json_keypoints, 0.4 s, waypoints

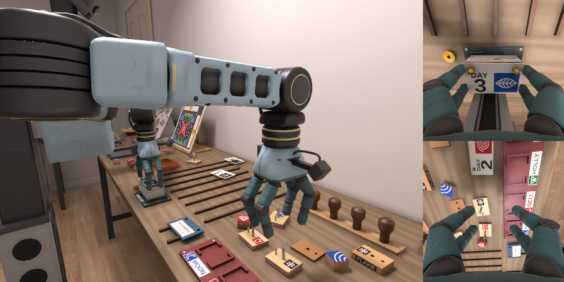R 305 -512 126, 0 1 -100, -100 7 0, 57, tips 19 -37 131, 19 37 131, -19 36 131, -19 -36 131. L 225 -28 63, 0 0 -100, -1 -100 0, 86, tips 18 51 131, 19 -51 131, -19 -51 131, -19 51 131. Base. Camera 7 -795 357, 50 84 -22, 85 -52 -4
{"right": {"points": [305.3, -513.0, 245.6, 343.9, -514.9, 125.6, 267.0, -509.5, 125.5], "thumb": [18.5, -36.8, 131.0], "index": [18.6, 36.5, 131.0], "middle": [-18.6, 36.5, 131.3], "ring": [-18.6, -36.5, 131.3]}, "left": {"points": [224.2, -28.0, 182.9, 223.7, -80.5, 62.8, 225.3, 25.3, 63.1], "thumb": [18.5, 50.9, 131.0], "index": [18.6, -51.1, 131.0], "middle": [-18.6, -51.0, 131.0], "ring": [-18.6, 51.0, 130.9]}, "base": [0.0, 0.0, 0.000]}

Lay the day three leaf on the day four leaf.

{"right": {"points": [305.3, -513.0, 245.5, 344.3, -514.9, 125.6, 266.6, -509.5, 125.5], "thumb": [18.5, -37.5, 131.2], "index": [18.6, 37.5, 131.2], "middle": [-18.6, 36.9, 131.3], "ring": [-18.6, -36.9, 131.3]}, "left": {"points": [223.5, -28.4, 180.3, 222.9, -85.6, 60.2, 224.6, 29.4, 60.5], "thumb": [18.5, 55.3, 130.9], "index": [18.6, -55.9, 130.8], "middle": [-18.6, -55.8, 130.8], "ring": [-18.6, 55.5, 130.7]}, "base": [0.0, 0.1, 0.000]}
